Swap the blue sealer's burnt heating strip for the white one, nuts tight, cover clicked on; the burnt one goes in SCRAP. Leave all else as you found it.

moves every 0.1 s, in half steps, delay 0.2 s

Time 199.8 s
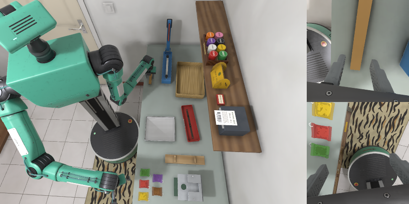C562 R440763254499600500406499465110e349714270 L481795467500600500600500494045e427751390

hold
hold
L500518503
L500536507
L498542509
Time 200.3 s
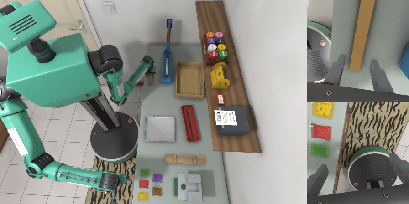C562 R440763254499600500406499465110e348714270 L481796468500600499600500494045e428751390

L499540504
L499536502
L498534499
L498520496
L498508496
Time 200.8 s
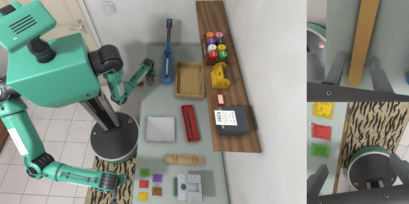C562 R440763254499600500406499465110e348714270 L481806469500600499600500493045e428751391

hold
L498500499502500501460
L498500499502500501460
L500500497500500500460
hold
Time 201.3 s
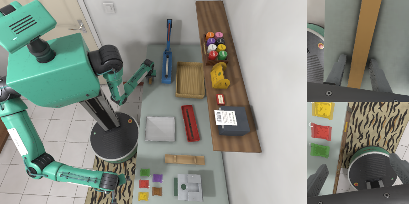C562 R440763254499600500406499465110e348714270 L481807469500600500600500493023e428751391

L500498497
L498488499
L498478499
L497472498
L498472496
L500482497
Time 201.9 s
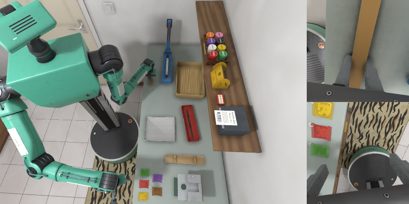C562 R440763254499600500406499465110e348714270 L481804469500600500600500493022e428751391

hold
hold
hold
L498482499
L501460498
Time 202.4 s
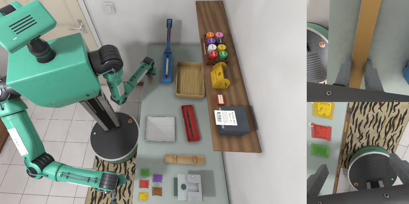C562 R440763254499600500406499465110e348714270 L481801469500600500600500493022e428751391

L512438501e525500519
L524428505
L549434512
L573446520
L591470526
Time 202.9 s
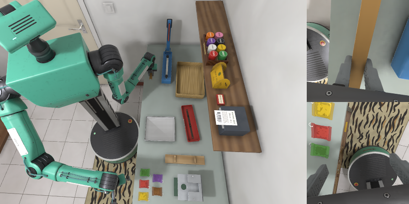C562 R440763254499600500406499465110e349714270 L487785471500600500600500493022e433751395

L601488529500502500500
L602498528
L595500524
L573504520
L547510511
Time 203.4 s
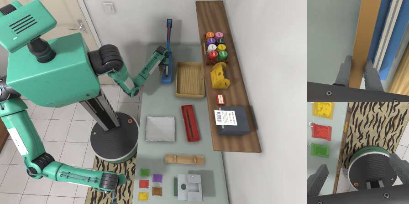C562 R440763254499600500406499465110e348714270 L513782479499600499600501493022e453748408

L522508504
hold
hold
hold
L500506510
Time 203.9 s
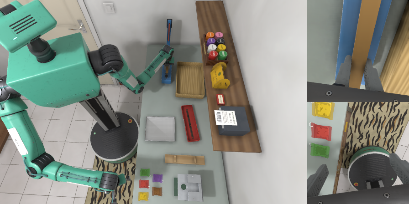C562 R440763254499600500406499465110e348714270 L519783481500600500600500493022e457746411

L501512521501502498500
L501514526
L500514520
L499514512
L500516503
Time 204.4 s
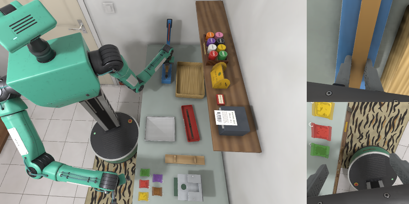C562 R440763254499600500406499465110e348714270 L520786486500600500600500492022e458745414

L498518499
L500518497
hold
hold
L497500498
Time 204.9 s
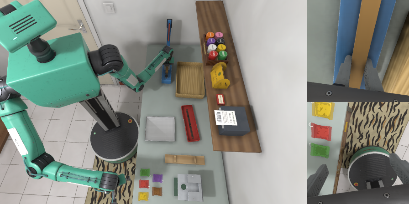C562 R440763254499600500406499465110e348714270 L520790486500600500600500492022e458745415

hold
hold
hold
L500508497
L500516497
L498520499
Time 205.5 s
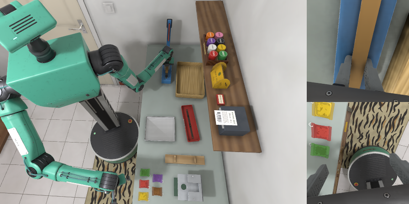C562 R440763254499600500406499465110e348714270 L520790486500600500600500492022e458745414

L500520497
L500526497
L500532497
L500532497
hold
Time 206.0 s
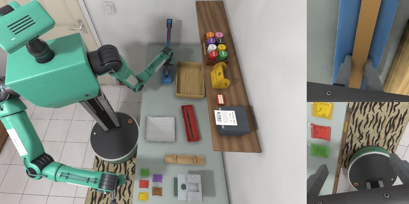C562 R440763254500600500406500465110e349714270 L520792487500600501600500492022e458745415

hold
hold
L500524497
L500514497
L500504497
L500496497
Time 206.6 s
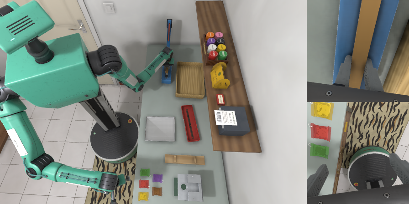C562 R440763254500600500406499465110e349714270 L520792487500600501600500492022e458745415

L500494497
hold
L500494497500500500500
hold
hold
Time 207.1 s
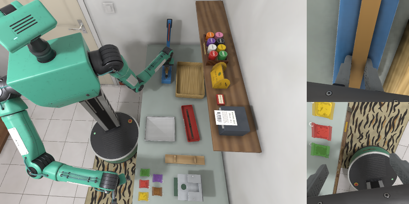C562 R440762254499600500406499465110e348714270 L520792487500600500600500492022e457746414

L500496497
L500498497500500500528
hold
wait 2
L497498498
L497478498
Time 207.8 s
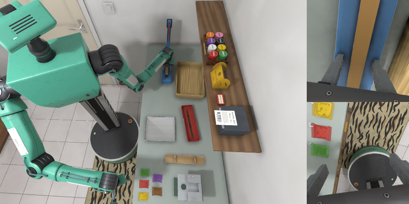C562 R440763254499600500406499465110e348714270 L520791486500600500600500492050e458745414

L496454499
L483436509
L463430519
L439442534
L420458545e475492539
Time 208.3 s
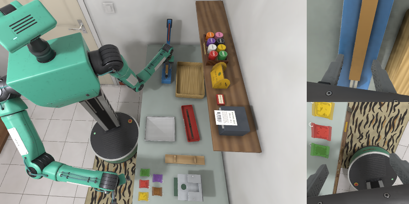C562 R440763254499600500406499465110e348714270 L517781488500600501600500492050e456745417

L408472551e463490542
L408476551e439484557
L423482542e431480561
L443486532e442478554
L469494514e473484535
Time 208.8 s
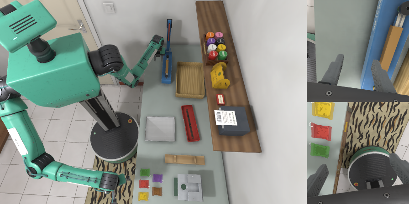C562 R440763254499600500406499465110e348714270 L496771501500600500600500492050e441743427

L490498503
hold
L500500497
hold
hold
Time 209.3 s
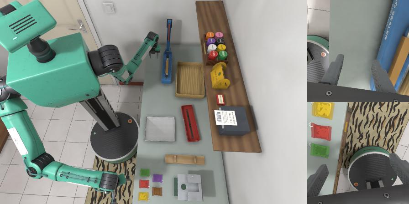C562 R440763254499600500406499465110e349714270 L491770504500600500600500492050e437741430

hold
hold
hold
hold
hold
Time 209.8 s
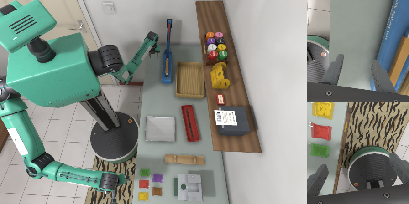C562 R440763254499600500406499465110e348714270 L491770504500600500600500492050e436741430

hold
hold
hold
hold
hold
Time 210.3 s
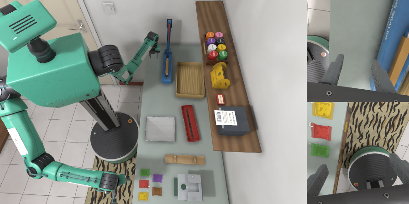C562 R440763254499600500406499465110e348714270 L491770504500600500600500492050e436741430

done
